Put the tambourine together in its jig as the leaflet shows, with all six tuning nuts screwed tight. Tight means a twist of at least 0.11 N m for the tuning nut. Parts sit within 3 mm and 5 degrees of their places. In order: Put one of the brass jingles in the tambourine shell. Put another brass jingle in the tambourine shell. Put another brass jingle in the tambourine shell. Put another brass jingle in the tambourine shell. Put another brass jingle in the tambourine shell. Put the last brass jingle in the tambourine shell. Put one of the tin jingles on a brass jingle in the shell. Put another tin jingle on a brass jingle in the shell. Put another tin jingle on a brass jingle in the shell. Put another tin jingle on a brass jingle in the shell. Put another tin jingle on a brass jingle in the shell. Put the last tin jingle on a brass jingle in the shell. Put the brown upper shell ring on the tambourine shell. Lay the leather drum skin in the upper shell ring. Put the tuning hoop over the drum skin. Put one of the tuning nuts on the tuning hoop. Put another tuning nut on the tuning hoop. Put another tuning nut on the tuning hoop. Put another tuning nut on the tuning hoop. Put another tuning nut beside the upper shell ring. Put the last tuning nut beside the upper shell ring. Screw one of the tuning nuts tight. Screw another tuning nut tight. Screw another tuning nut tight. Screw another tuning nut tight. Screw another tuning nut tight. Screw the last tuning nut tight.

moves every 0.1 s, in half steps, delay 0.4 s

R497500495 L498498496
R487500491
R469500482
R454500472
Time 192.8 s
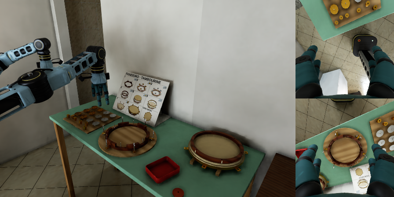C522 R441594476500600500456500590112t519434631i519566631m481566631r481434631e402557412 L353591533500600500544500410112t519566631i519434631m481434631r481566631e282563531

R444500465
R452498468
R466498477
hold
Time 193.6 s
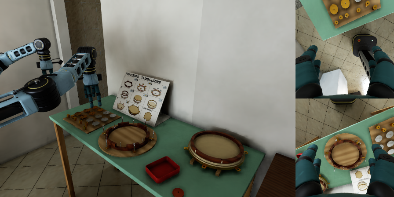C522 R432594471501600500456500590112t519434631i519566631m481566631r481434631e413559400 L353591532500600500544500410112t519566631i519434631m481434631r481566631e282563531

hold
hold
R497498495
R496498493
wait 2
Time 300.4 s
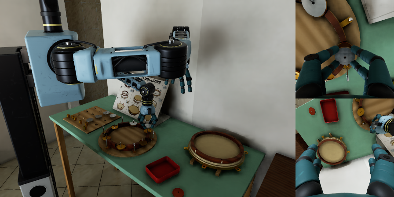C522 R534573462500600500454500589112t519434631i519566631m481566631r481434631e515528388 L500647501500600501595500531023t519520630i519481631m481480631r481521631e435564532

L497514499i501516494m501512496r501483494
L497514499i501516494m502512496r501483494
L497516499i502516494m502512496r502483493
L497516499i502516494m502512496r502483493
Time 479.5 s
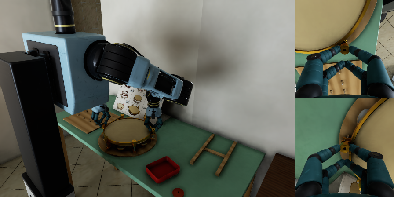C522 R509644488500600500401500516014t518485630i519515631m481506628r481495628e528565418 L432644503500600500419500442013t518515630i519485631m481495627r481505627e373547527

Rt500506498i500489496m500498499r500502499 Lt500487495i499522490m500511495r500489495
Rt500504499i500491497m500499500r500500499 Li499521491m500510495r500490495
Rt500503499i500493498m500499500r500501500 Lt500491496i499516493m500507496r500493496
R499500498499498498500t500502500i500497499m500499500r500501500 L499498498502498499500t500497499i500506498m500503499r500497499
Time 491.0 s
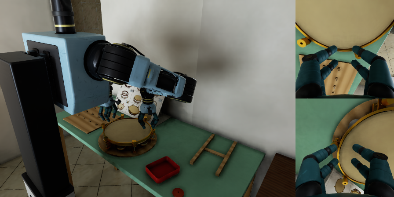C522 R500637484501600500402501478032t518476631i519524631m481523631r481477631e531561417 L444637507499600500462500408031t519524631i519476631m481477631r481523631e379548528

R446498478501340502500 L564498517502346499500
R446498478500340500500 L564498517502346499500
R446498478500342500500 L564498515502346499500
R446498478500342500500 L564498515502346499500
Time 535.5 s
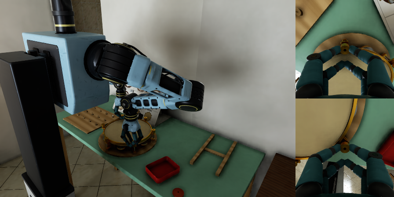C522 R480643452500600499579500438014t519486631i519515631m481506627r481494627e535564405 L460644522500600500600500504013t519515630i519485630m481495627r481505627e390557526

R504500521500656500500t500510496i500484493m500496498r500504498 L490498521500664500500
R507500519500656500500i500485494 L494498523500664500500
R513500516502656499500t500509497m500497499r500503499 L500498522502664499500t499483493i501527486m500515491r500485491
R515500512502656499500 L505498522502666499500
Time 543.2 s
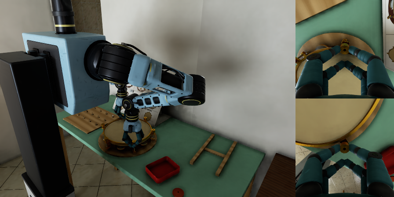C522 R482644451500600500597500474013t519485630i519514631m481505627r481494627e537560407 L462644522500600500592500540014t518515630i519485631m481495627r481505627e391558526

R496500522500654500500 L481498516500662500500t500484493i500525487r500486492
R500498522500656500500t500514495i500478489m500489494 L486498521500662500500i500525488m500513493e499476507
R506500521500656500500 L491498522500662500500e504476507
R510500520502654499500r500511494 L497498524500662500500r500486493e508478507
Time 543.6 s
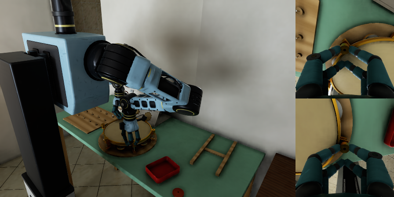C522 R479644453500600500546500411013t518485630i519515631m481505627r481494628e533568404 L458644523500600500590500456014t518515630i519485630m481495627r481505627e389555527

R515500517501654497500t500513495i500478490m500490495r500511495 L503498523499662498500e510480506
R518500513501654497500i500479490m500491495r500510495 L507498523499664498500
R521500510499654498500i500480491 L513498521500664500500
R521500505500648500500t500512496m500492496r500509496 L515498517502656499500
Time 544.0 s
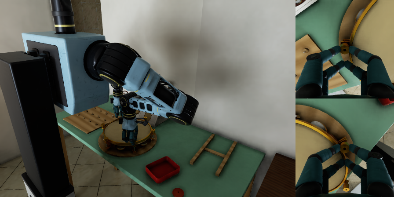C522 R479644457499600500467499406013t518485630i519515631m481505627r481494628e529575401 L455644526500600500526500403014t518515630i519485630m481495627r481505627e388552528

R516500501500610500500 L512498510502614499500t501485494i500524488m500512493r500487493
R511498499502566499500i500481491r500508496 L509498504502568499500
L503498501
Rt500511496i500482492m500493497
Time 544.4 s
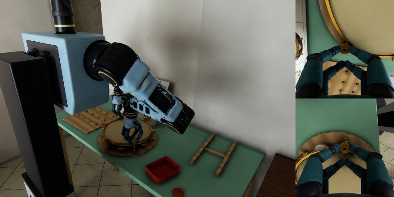C522 R481644460500600500408500460014t518485631i519515631m481505628r481494628e525581397 L456644529500600499444499417013t518515630i519485631m481494627r481505627e390549529

Rm500494497r500507497
R499500498t500510496i500483493r500506497
Rt500508497i500487495m500496498r500505498 Lt500489496i500518492m500509495r500490495
R499500498500496500500t500503499i500496498m500498499r500502499 L498498496500498500500t500496499i500506498m500503499r500497499
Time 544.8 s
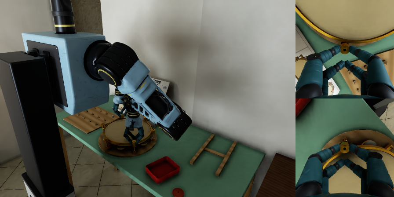C522 R483644460500600500400500506014t518485631i519515631m481505628r481494628e522584394 L458644531500600500411500454014t519515630i519485631m481494627r481505627e392549529

R496500497500488500500t500499500i500501500m500501500r500499500 L498498496500488500500t500501500i500499500m500499500r500501500
R492500497500450500500t500497500i500503500m500503500r500497500 L494498492500448500500t500503500i500497500m500497500r500503500
R484500495500408500500t500495500i500505500m500505500r500495500 L488498486500404500500t500504500i500496500m500496500r500504500
R480498492500372500500i500504500 L486498480500368500500
R478498488500354500500i500502500m500505501r500495501e530462532 L486498478500350500500i500499500m500495501r500506501
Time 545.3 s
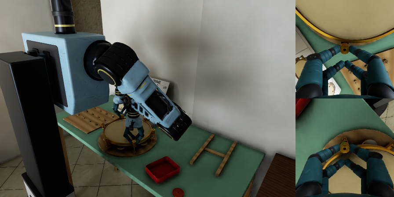C522 R483644460500600500400500506016t518484631i519516631m481507628r481493628e522584394 L458644531500600500411500454016t519516631i519483631m481493628r481506628e392549529

R480498483500348500500m500507502r500494502e531458531 L490498476500344500500i500499500m500493502r500508502
R485500479498346501500m500508502r500493502 L493500472500342500500t500501500m500492502r500509502
R488500477498346501500m500507502r500493502 L500498473500340500500m500493502r500507502
R494498474498346501500 L504500473500340500500m500495502e500514496
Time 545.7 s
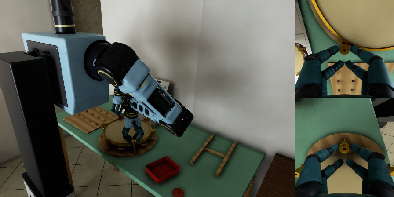C522 R481644460500600500408500461024t518480631i519520631m481511628r481489628e524582397 L456644529500600500442500419023t519519631i519480631m481490628r481510628e391550529

R497498472500346500500m500503501 L510498475500340500500r500503501e504514496
R502498472500346500500r500498501 L515498477500340500500m500498501e509516495
R507500474498346501500 L520498481500340500500e511518495
R511500477498346501500 L521498485500340500500
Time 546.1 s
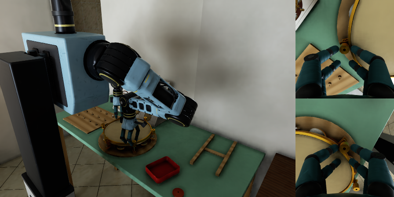C522 R479644457500600500465500406025t518479631i519520631m481518630r481482630e528575401 L455644526500600500521500402024t519520631i519480631m481482630r481518630e388552528

R516500478498346501500 L525498492500340500500
R521498483498344501500 L525498496500338500500
R522498486500344500500 L523500502500340500500
R522498491500344500500 L523500506500340500500
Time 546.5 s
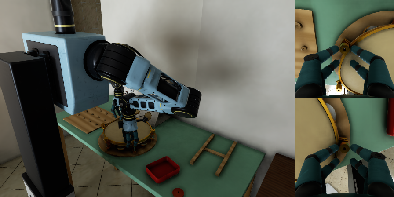C522 R479644453500600500544500410025t518479631i519520631m481520631r481480631e533569404 L458644523500600500587500451024t519520631i519480631m481480631r481520631e389554527

R523498497500346500500 L520500512500340500500
R523500502498346501500 L518498513500340500500
R523500506498346501500e505444536 L512498519500340500500
R521500510498346501500 L508498521500340500500
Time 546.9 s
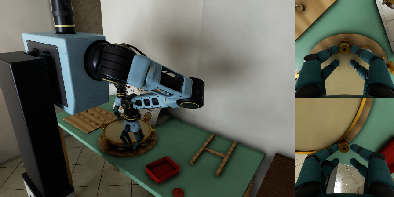C522 R482644451500600500596500472025t518479631i519520631m481520631r481479631e536561406 L461644522500600500594500533024t519520631i519480631m481480631r481520631e391558526

R517498516500346500500 L503500523500340500500e504512494
R514498520500346500500 L498498523500340500500
R509498522500344500500 L491500522500340500500
R505498520500352500500 L488498520500348500500
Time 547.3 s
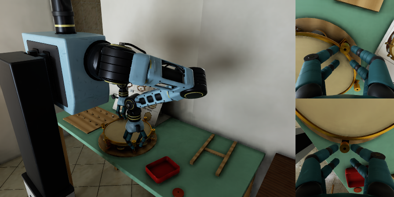C522 R486644452500600500581500559025t518479631i519520631m481520631r481479631e538551412 L464644525500600500527500596024t519520631i519480631m481480631r481520631e392562524

R503498514500390500500 L489498514500386500500
R502498508
R499498503500472500500
hold
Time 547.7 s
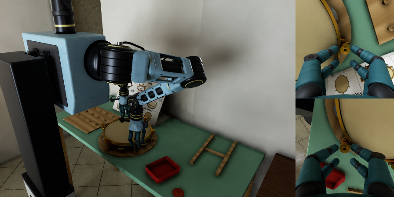C522 R487644455500600500522500598025t518479631i519520631m481520631r481479631e537546416 L464644529500600500455500589024t519520631i519480631m481480631r481520631e392563523

hold
hold
Rt500505500i500495500m500496500r500505500 Lt500496500i500505500m500504500r500496500
R498500496500502500500 L499500498501502502500
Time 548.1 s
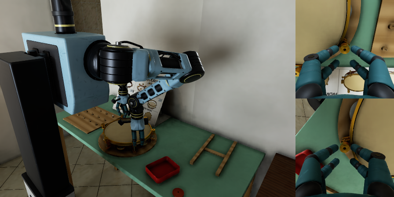C522 R488644456500600500484500599025t518479631i519520631m481520631r481479631e536542420 L463644530500600500425500566024t519520631i519480631m481480631r481520631e390564523

R498500496500504500500i500495500m500495500r500505500 Lm500504500r500496500
R498500496500512500500t501500500i500496500m500495500r500505500 L500498496500510500500t500496500i500502500m500504500r500496500
R499500489500550500500t500504498i500492497m500494498r500507497 L503498492500546500500t500497499i500506498m500505498r500496498
R498500483500594500500t500512495i500481492m500484493r500518492 L506498486500590500500t500490496i500518493m500516494r500484494
R495500476500630500500t500520491i500472484m500475486r500526485 L510498479500624500500t500483492i500528486m500525487r500475487
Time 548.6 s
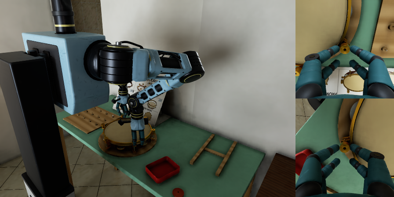C522 R488644456500600500484500599019t518482631i519518631m481518631r481482631e536542420 L463644530500600500425500566019t519518631i519482631m481482631r481518631e390564523

R492500475500648500500i500472484 L508498476502642499500t499482491i500531483m500525486r500475486
R487498475500656500500t500519492i500471485r500517490 L503498474502648499500t499481491i500531483
R482498478500658500500i500472485m500483490 L498498474500650500500t499482492i500529484m500518490r500482490
R478498482500660500500t500518492i500473486m500483491r500516491 L494498474500650500500t500482492e505480511
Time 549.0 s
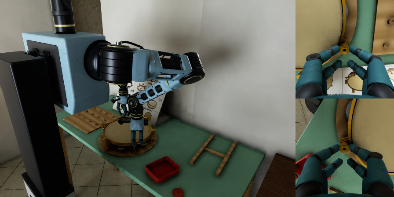C522 R487644456500600500504500600015t518484630i519515631m481511629r481490629e537544419 L463644530500600500438500578015t519515630i519484631m481488629r481512629e391564523

R476498488500660500500m500484491 L490498476500650500500i500528485m500517490r500483490
R474498493502660499500t501517493i500473486r500515492 L486498478500650500500
R474498497502660499500t501516493i500474487m500485492 L481498480500650500500t500483493m500516491r500484491
R475498504502660499500r500514492e483550479 L478498484500650500500i500527486
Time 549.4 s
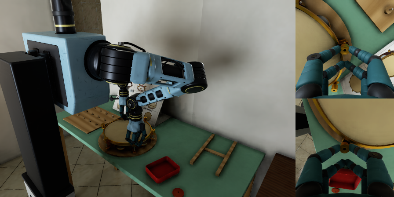C522 R486644452500600499574501567013t518485630i519515631m481506627r481495627e538551412 L464644526500600500509500600013t518515630i519485631m481495627r481505627e392562524

R477500507500660500500i500475487m500486492e480548483 L476498488500650500500
R479500513500660500500t500515494m500486493r500513493 L474498493500650500500t500483493m500515491
R483500515500652500500 L476498497500642500500t500484493i500526487r500485492
R488498513502612499500 L482498500500606500500
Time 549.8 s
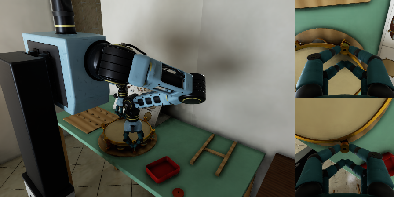C522 R482644451500600500599500489013t519486630i519515631m481506627r481495627e537559407 L463644523500600500577500563013t519515630i519485631m481495627r481505627e392559525

R492498506502566499500i500476488m500487493 L488498499500564500500
R496498502t500514494r500512493 Li500525487m500514492r500486492
hold
Rm500488494r500512494
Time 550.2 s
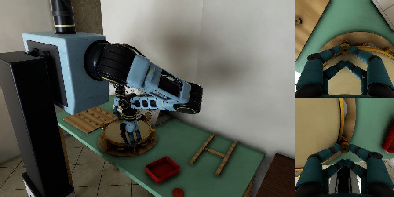C522 R479644453500600500558500419013t519485630i519515631m481506627r481495627e534567405 L459644522500600500599500490013t519515630i519486631m481495627r481505627e390556526

hold
R499498498500500500500t500511496i500482492m500491495r500509495 Lt500488496i500519492m500511495r500489495
R498498496500498500500t500504499i500494498m500497499r500503499 L498498496500498500500t500496499i500507498m500504499r500496499
R500500496500488500500t500499500i500501500m500501500r500499500 L500498496500492500500t500501500i500499500m500499500r500501500
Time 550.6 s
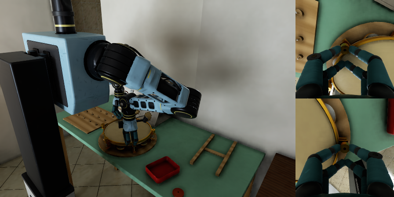C522 R478644454500600500533500405013t519485630i519515631m481506627r481495627e533569404 L458644522500600500593500463013t519515630i519485631m481495627r481506627e389555527

R502500490500448500500t500497500i500503500m500503500r500497500 L503498496500476500500t500503500i500497500m500497500r500503500
R508500485500402500500t500496500i500504500m500504500r500496500 L504498496500460500500t500504500i500496500m500496500r500504500
R513500482500366500500 L507498496500446500500
R518498482500356500500 L510498497502444499500m500498500r500502500
